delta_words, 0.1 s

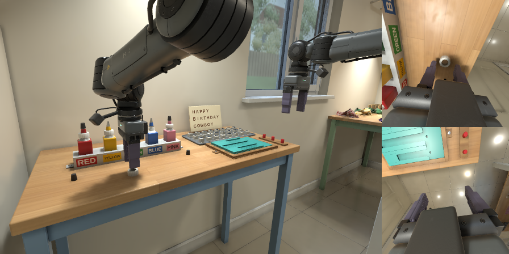R 395 88 729, 0 100 0, 83 0 56, 94. L -169 223 526, 0 100 0, 52 0 -85, 45. Base. Camera 269, 0 22 98, 100 -2 0

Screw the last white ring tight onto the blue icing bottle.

L down 1 tipaway 0 B500500500
